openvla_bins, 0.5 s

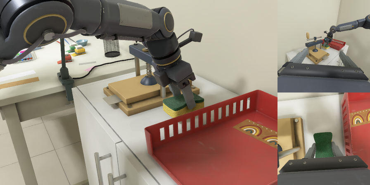R 120 18 757, 38 76 53, 45 35 -82, 51. L -284 -184 882, 92 17 -34, -38 43 -82, 110. Camera 396, -7 -90 -42

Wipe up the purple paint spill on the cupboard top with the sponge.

158 128 145 128 128 128 116 128 128 128 128 128 128 255
